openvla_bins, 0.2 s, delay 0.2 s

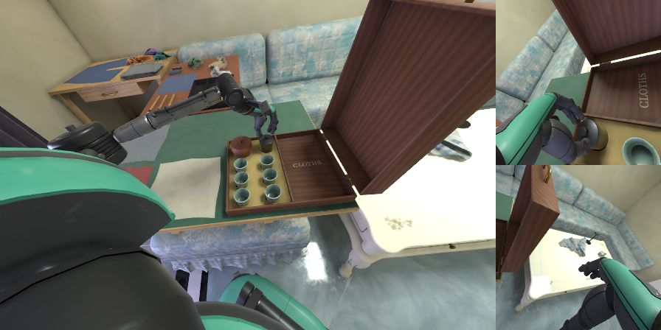R 404 -12 97, 12 64 75, 56 -67 48, 96, tips 15 -12 123, 21 106 124, 4 106 125, -13 107 122, -28 104 102. L 64 -113 585, 12 65 75, -72 58 -38, 32, tips 15 -23 124, 24 -70 126, 7 -70 125, -10 -41 66, -21 -39 59. Base. Head 35 40. Camera 1225, -11 -65 -75

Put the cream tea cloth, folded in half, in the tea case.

128 128 128 128 128 128 255 128 128 128 128 128 128 128 128 128 128 128 128 128 128 128 107 127 122 128 127 129 86 128 128 128 128 128 128 128 128 128 128 128 128 128 128 128 128 128 128 128 128
